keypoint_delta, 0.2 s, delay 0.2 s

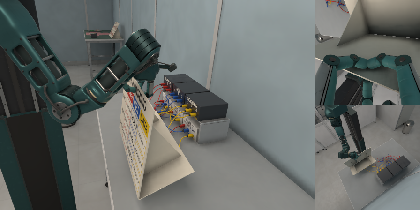R -60 271 678, -22 88 42, -31 34 -89, 1, tips 0 -6 135, 6 4 134, -11 6 137. Base. Camera 596, 1 42 91, 100 -3 0

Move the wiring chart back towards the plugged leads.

R498502587469497491475500474t500515485i482489480m523486476 B500500500
